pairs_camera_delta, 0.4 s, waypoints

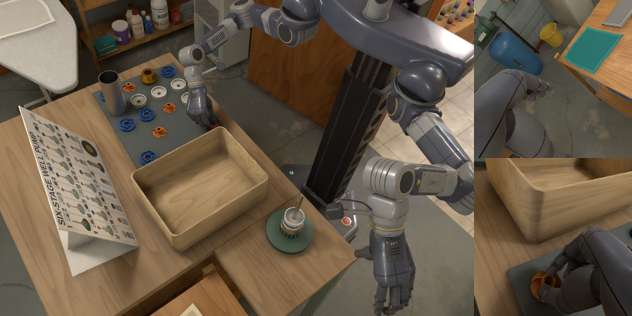R -87 -122 1417, 37 62 69, -24 78 -57, 4, tips 15 33 124, 16 60 126, 6 44 73, -10 40 65, -21 39 58. L 266 247 817, -4 58 82, -21 -80 56, 96, tips 15 12 123, 21 -106 124, 4 -106 125, -13 -107 122, -28 -104 102. Base. Camera 1126, 5 -58 -81

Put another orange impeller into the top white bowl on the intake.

R: position x=+16 y=-33 z=-68 rotation rx=+0.0 ry=+0.4 rz=+0.7 grip=-4 thumb thumb_x=+1 thumb_y=+11 thumb_z=-3 index index_x=+2 index_y=-12 index_z=-3 middle middle_x=+0 middle_y=+0 middle_z=-4 ring ring_x=+0 ring_y=+0 ring_z=-4 little little_x=+1 little_y=+1 little_z=-4 | L: position x=+0 y=+0 z=+0
